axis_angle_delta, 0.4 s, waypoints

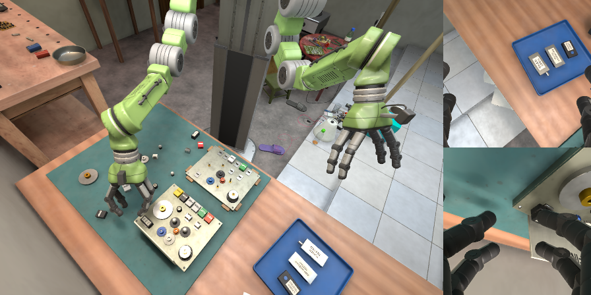R 752 -54 918, 50 20 -84, -37 93 0, 39, tips 18 -28 147, 18 27 147, -18 27 146, -18 -27 146. L 509 469 1120, 53 36 -77, 56 -83 0, 126, tips 18 74 147, 18 -74 147, -18 -74 147, -18 74 147. Base. Camera 886 219 1518, -58 -16 -80, -35 93 8

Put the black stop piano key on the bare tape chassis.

right position: 5.3 -9.0 -1.0; rotation: -0.03 -0.03 -1.00 11.0; gripper: 3.9; thumb: 0.0 0.0 0.0; index: 0.0 0.0 0.0; middle: 0.0 -0.1 0.0; ring: 0.0 0.0 0.0
left position: 0.0 0.0 0.0
base: 0.0 0.0 0.0
